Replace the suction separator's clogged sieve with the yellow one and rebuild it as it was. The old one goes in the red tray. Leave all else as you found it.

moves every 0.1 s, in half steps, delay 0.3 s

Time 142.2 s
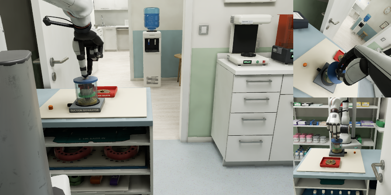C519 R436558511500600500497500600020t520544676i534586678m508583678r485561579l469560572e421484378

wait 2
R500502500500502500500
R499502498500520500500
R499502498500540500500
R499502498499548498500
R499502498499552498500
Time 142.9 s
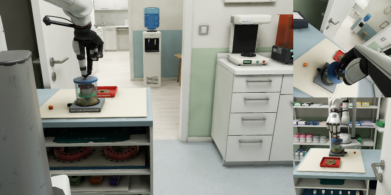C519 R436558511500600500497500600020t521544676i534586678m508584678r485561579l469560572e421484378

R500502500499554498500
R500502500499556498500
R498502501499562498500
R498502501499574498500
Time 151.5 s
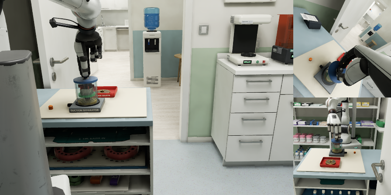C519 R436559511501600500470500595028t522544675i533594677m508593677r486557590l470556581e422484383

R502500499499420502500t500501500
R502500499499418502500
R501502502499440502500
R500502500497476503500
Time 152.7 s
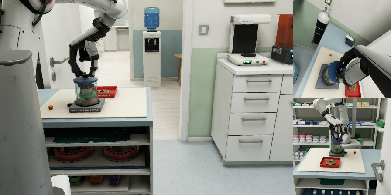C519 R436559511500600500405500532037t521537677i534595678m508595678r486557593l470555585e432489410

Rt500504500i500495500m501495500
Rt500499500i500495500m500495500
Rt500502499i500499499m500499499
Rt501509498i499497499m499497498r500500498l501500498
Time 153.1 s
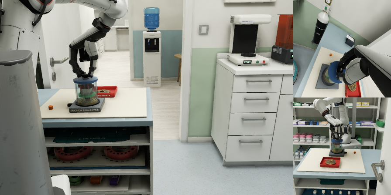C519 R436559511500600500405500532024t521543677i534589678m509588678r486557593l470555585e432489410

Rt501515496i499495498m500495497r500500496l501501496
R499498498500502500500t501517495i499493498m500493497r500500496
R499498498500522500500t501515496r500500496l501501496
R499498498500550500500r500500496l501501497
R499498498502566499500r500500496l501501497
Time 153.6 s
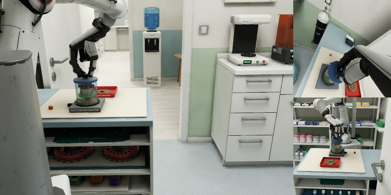C519 R436559511500600500405500532022t522544677i534587678m509587678r486557591l470556582e432489410

R499498498501570498500r500501496l500501497
R499498498501570498500
R499498498503568497500t503515496r499501496l500501497
R499498498503564497500
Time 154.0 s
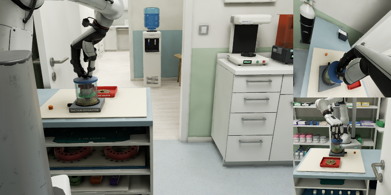C519 R436560511499600499420500560021t521545676i534587678m509587678r486557586l471557578e429486401

R499498498501560498500m499492497r499501497l500501497
R500498500501558498500
R500498500501554498500t505515496r500502498l500501498
R500498500501552498500
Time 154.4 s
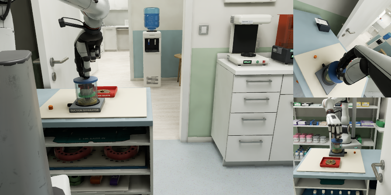C519 R436559511500600499460501592021t520545676i534586678m510588678r486558582l470558574e423484386

R500498500501550498500
R500498500499550498500t507515496m500494498r499502499
R500498500499552498500t507513497
R502498499499554498500t508514496
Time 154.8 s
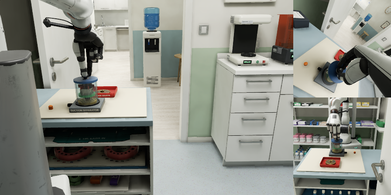C519 R436559511500600499501501600019t518546676i534586677m509586677r486560580l469560572e421484378

R502500499499560498500
R502500499499564498500m499493497
R502498501499568498500t508514496i498494498
R504500501498570499500
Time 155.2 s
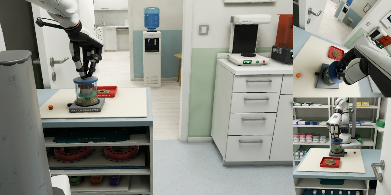C519 R435559510500600500538500592019t518546676i535585677m509587678r485561579l469560572e421484376

R502500499498572499500t510514496
R499500502498572499500
R499500502498574499500t512515496m500498499
R499502502498566499500
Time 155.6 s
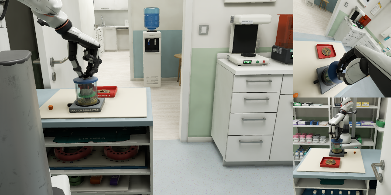C519 R436559510500600501578500563019t517545676i534586677m508585677r485561579l469560572e421484384

R501504502496536501500
R502506499496512501500t508508499i498496499m501500500r500500501l500499501
R502508499t506503500i499498500m500501501r500499503l501499503
Rr500498504l501498504
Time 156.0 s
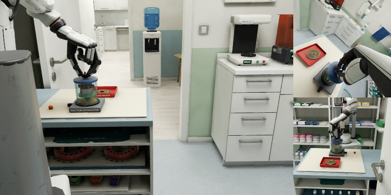C519 R436558511501600502599499516016t519547675i534585677m508583676r485561579l469560572e419486398

R502508499498506501500t506505499r500498504l501498504
R502508499498520501500i499499499r500499504l501499503
R500508500498534501500m500499499
R500508500498540501500l501500502
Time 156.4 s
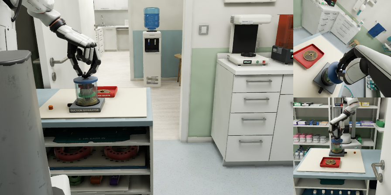C519 R436558511501600501599499511017t519546676i534585678m508585677r486560582l469558574e418486401

R500508500498540501500
R502508501496540501500
R502508501496536501500
R502508501498522501500
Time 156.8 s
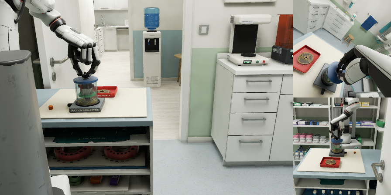C519 R436558511501600501599499490017t518546676i533585677m508585677r486559586l469557578e417488407

Ri500499500
R502508499
hold
Rt503503499
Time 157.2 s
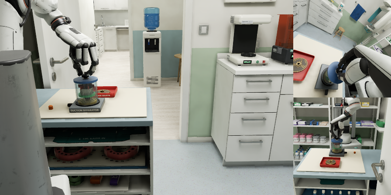C519 R436558511501600500594499467017t519546676i533585677m508585677r486559586l469557578e416491415

Rt500501500i499500500
R502506499t500499500i500501500m500501500
R501504498t500499500i500502500m500502500
Rt501498500i500503500m500503500
R499506498t501498500i500503500m500504500
R499508498499490502500t501493500i500507500m500508500r500499502l500499502
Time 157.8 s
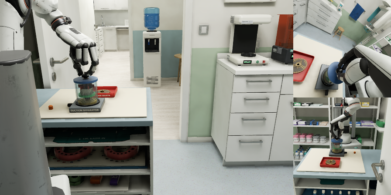C519 R436558511501600500594499467019t519545676i533585677m508584676r486559586l469557578e416491415

R501504498499454502500t502493500i501507501m500508501r500498504l500500502
R501498496501422502500i501506501r500498504l500500502
R498496494501410502500t501499500m501503501r500500503l501500502
R497498497502406501500r500500503l501500502
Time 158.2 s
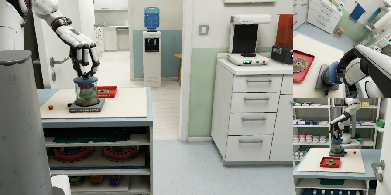C519 R436559511501600499595499470027t520541676i533589677m508590676r486559587l469557579e417491415

R499498496503404503500i500501500r500500503l501500502
R501498496503408503500l500500502
R501496498502420501500l500499502
R499498498504430501500
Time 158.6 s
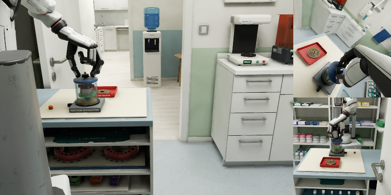C519 R436560511501600498595500533038t521536676i534595678m509596677r486557592l469556582e420485395

R499498498503436503500l501499501
R501498496503444503500
R501498498502450501500
R502496499502452501500
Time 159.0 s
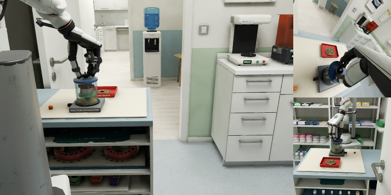C519 R436560511501600498557501582038t521537676i534596678m509596677r486557594l469556584e421484380

R502498499501452504500
R502498499501450504500
R502498499503450503500
R500498500502450501500
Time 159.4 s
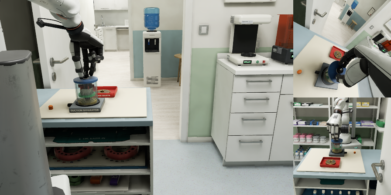C519 R436559511501600499521501598038t521537676i534596678m509596677r486557594l470555585e421484377

R500498500501448502500
R500500500499444504500
R502498499499442504500
R502498499501438502500
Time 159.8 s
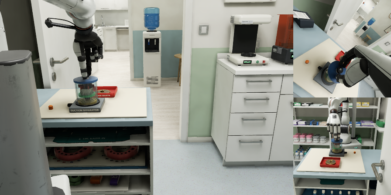C519 R436559511501600500483500598038t521537676i534596678m509596677r486557594l470555585e421484380

R500498500501430502500
R500500500499424502500
R500500500497418503500
R500500500497414503500
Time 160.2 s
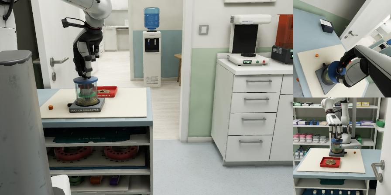C519 R436559511502600500442501581038t521537676i534596678m509596677r486557594l470555585e424485390

R500500500497440505500
hold
R499498498
R499498498498500501500
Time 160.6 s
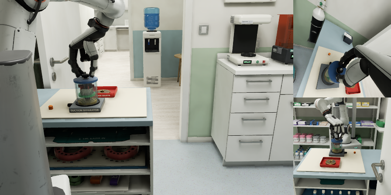C519 R436559511502600501405501533038t521537676i534596678m509596677r486557594l470555585e431489408

hold
hold
R499498498
hold
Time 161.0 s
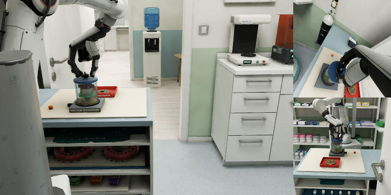C519 R436559511500600500403500523038t521537676i534596678m509596677r486557594l470555585e433490413

Ri500499500m500499500
Rt500504500i500495500m500496500
hold
Ri500495500m500496500
Rt500503500i500495500m500496500
Ri500495500m500496500
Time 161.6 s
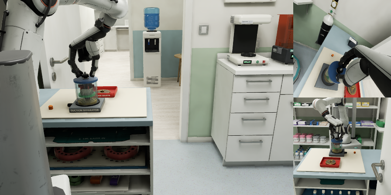C519 R436559511500600500403500523033t522539676i534593678m509594678r486557594l470555585e433491413

Rt500503500i500495500m500496500
Rt500503500i500499500m500496500
Rt500503500m500500501
Ri499497499m500499499
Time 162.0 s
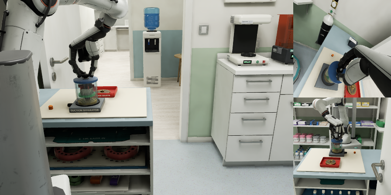C519 R436559511500600500403500523025t522542676i534588678m509589678r486557594l470555585e433491413

Rt500507498i499494498m499496498r500501496l500501497
Rt500509498i499493498m499495498r500500496l501501496
R499498498500502500500r500500496
R499498498500524500500t501509497i499493498m500495498r500500496l501501496
R499498498500550500500t501510497m500495498r500500496
R501498498502562499500t501511497i499493498m500495498r500501496l501501497
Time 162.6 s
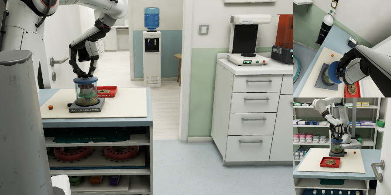C519 R436559511500600500403500523021t522544676i534586678m509587677r486557591l470556582e433491413

R499498498502566499500t503512497i498492498m500494498r500501496l500501497
R499498498501568498500t506512497r500501496l500501497
R502498499503566497500t508513497r500501496l500501497
R502500499500484500500t511513497m500493497l500501497
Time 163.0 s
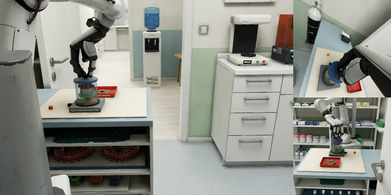C519 R436560511499600499414500551019t518545676i534585678m509586677r486557586l470557578e430487404

Rr499502498
hold
hold
Ri498491497r500502498
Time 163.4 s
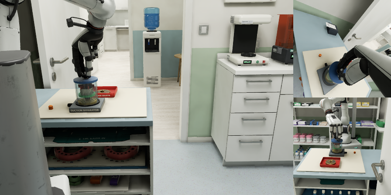C519 R435559510500600499432501573019t517546675i534585678m509588678r486558581l469559574e426485395

R499500498501504502500
R499500498501520502500
R499500498500534500500
R499500498499538498500
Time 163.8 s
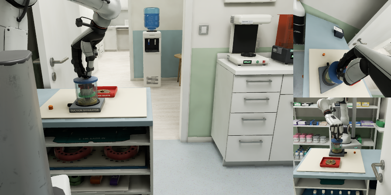C519 R436559511500600498425501566019t520546676i534585678m509586677r486560580l469559573e428486398

R500500500502540499500
R500500500502540499500t511513497
R499500498500534500500
R499500498502520499500
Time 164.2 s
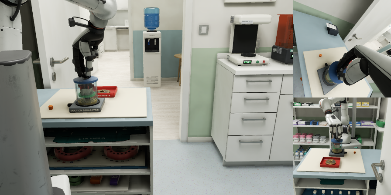C519 R435560510499600498440501580019t517546675i535585678m509587677r486561579l469559572e425485393

R499500498502508499500
hold
hold
Rt503509498i499495499m499494498
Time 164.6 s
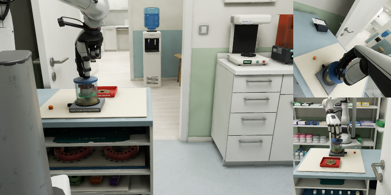C519 R436559511498600499460500592020t518545676i534584678m509588678r486561579l469559572e423484386

Rt501502500i500499500m500499500
R502498499t500499500i500501500m500501500
R502496499t500499500i500502500m500501500
Rt500498500i500502500m500502500
R499496498t500498500i500502500m500502500
Rt500493500i500510500m500506500r500499502l500499502
Rt499494500i499510500m500507500r500495505l500499505
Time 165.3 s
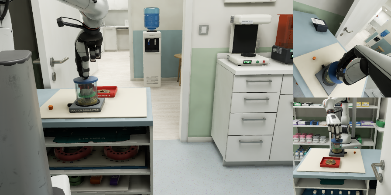C519 R435559511498600499461500592023t523543676i535586678m509589678r486561579l469559572e423484386

Rr500497508l500498504
Rr500499505l501498507
R500496500499502498500t499499500r500500503l501498506
R500486500499514498500r500500503l500501504
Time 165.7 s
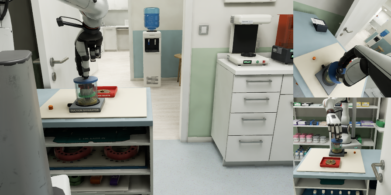C519 R435559510498600499461500592036t523538676i534594678m509595678r486559582l469558575e423484386

R499474498502526499500l501500503
R499468498502534499500r500500503
R499468498499534498500r500500503
R498472499499532498500r500500503l500499501
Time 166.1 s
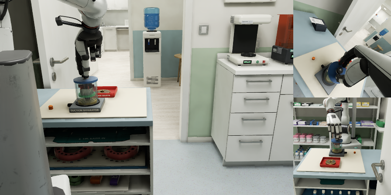C519 R436558511499600499465501594040t522536676i534597678m509597678r486557588l469556582e422484385

R500476500501526498500r500500503
R500486500501514498500
hold
Rl501500500
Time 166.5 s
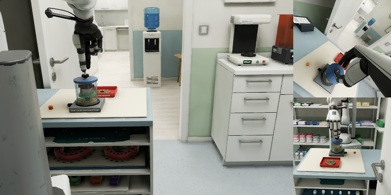C519 R435551511499600500490500599040t521536676i534597678m509597678r486557592l470556584e421484379

hold
hold
Rt500494502i500508502m499495497
Rt499479503i496525503m498476480
Rt500464502i495540501m499466456
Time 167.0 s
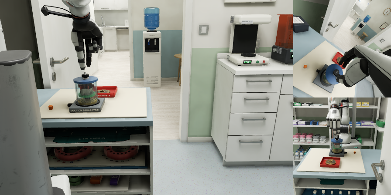C519 R435550511500600500496500600040t521536676i534597678m509597678r486557594l470555584e421484377

Rt500459497i491537497m500474441
Rt501470495i492525494m502490453
Ri494511496m501498478
Ri497505498m501500492
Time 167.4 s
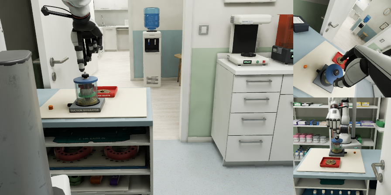C519 R435550511500600500496500600071t521507680i529632681m507566643r486557594l470555584e421484377

Rm500501496
Rm500501497
R493502498t500512502i500493501
R482510496t500517502i500487501
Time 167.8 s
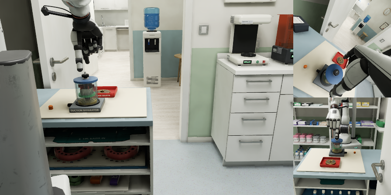C519 R435550511500600500496500600097t522485675i522645677m509561608r486557594l470555584e421484377

R467522494t500516501
R453532494t500511500i500494499
R440538493t500511499i500493499
R433542491t500513500i500489500
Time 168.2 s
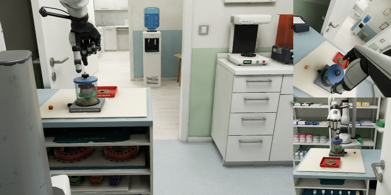C519 R433551510500600500496500600078t522499677i522634680m509562606r486557594l470555584e420484377

R433542491500500500500t500512500i500489500
R433542491t500510498i500488500
R433542491t500509492i500489496
R433542491t500509486i500489489
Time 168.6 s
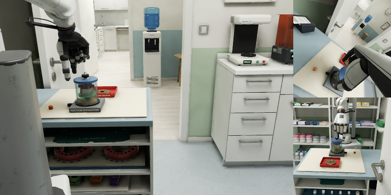C519 R420560509500600500496500600058t522513677i522624678m509562606r486557594l470555584e421484374

R436544493i501488480
R444546492t500503491i502489483
R461548494t502507491i502490491
R478554496t502512493i501490498
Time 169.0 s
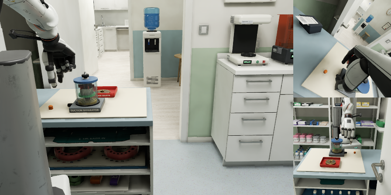C519 R405570508500600500496500600037t522527666i522608670m509562606r486557594l470555584e422484375

R491552498t502512496i501495500
R498544499i501495500
R501532498
R502520499
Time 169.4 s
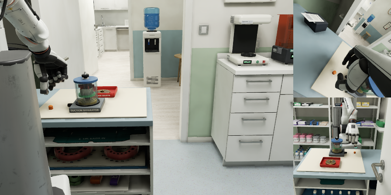C519 R397581507500600500496500600020t524537656i524594657m509562605r486557594l470555584e422484378

R502510499t500501500
Rt500499499i500498499
Rt500502498i501495498m500500497r500500497l500501498
Rt500500499i500499499m500500501r499500500l500501500
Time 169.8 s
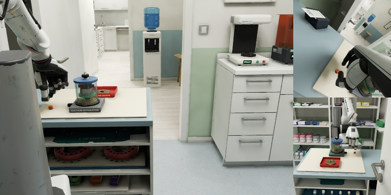C519 R397587507500600500496500600013t525542655i525591657m509562605r486557594l470555584e422484381

Rt499501500i499501500m500500501r500500501l500500501
Rt500500501
hold
hold
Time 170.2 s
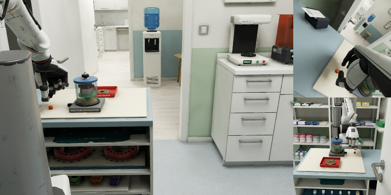C519 R397588507500600500496500600011t525543654i525588656m509562605r486557593l470556584e422484381

hold
R502518499
R502536499
R503542497
R503536497
R502526499
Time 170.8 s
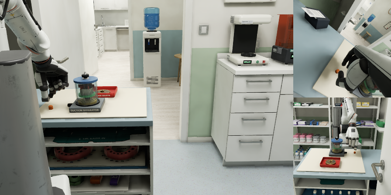C519 R397589507500600500496500600012t525543655i525590656m509562605r486557594l470555585e422484381

R502518499
hold
hold
hold
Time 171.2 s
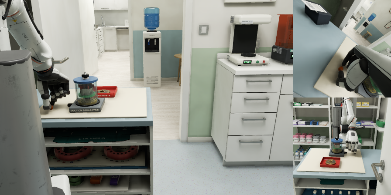C519 R397597507500600500496500600012t525543655i525590656m509562605r486557594l470555585e421484385

Rt500506500i501496501
hold
Ri501495500
Rt500502500i500494500
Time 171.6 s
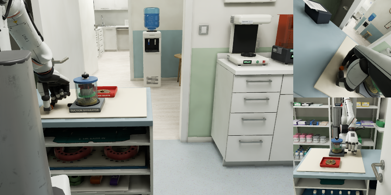C519 R398598507500600500496500600011t525543655i525590656m509562605r486557594l470555585e421484385

Rt500498500i500498500
Rt500501498i500497498m500500499r500500498l500500499
Rt501506496i501494495m500500495r500500496l501500496
Rt501510495i501491495r500500496l501501496
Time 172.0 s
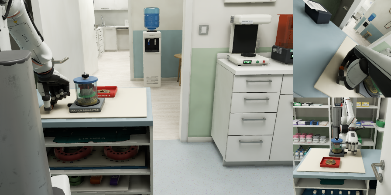C519 R397598507500600500496500600004t525548655i525584657m509562605r486557594l470555585e421484385

Rm500500495r500500496l501501496
Rt501510497i502491497m500500495r500500496l501501496
Rr500500496
Ri502490496m500500496r500501496l500501497
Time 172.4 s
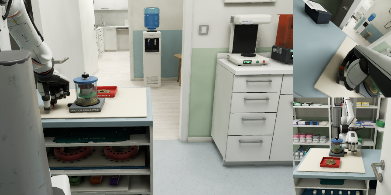C519 R397598507500600500496500600002t525549653i526583655m509562601r486557590l470556581e421484385

Rm500500496r499501496l500501497
R499488498
R500464500m500500496r499501496l500501497
R502436499
